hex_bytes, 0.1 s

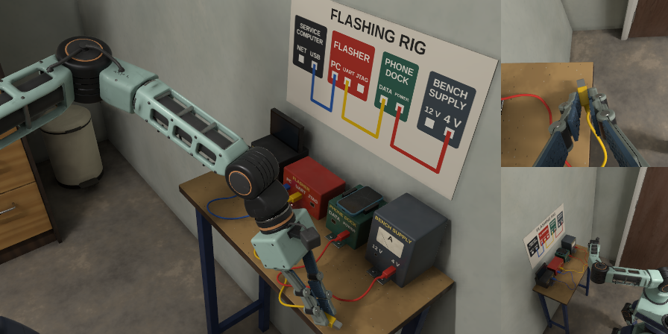R 123 694 507, 44 84 -32, -61 1 -79, 14. Camera 745, 0 60 80, 100 0 0

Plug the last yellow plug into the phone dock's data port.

72A7D77258B77FE6E4FFF
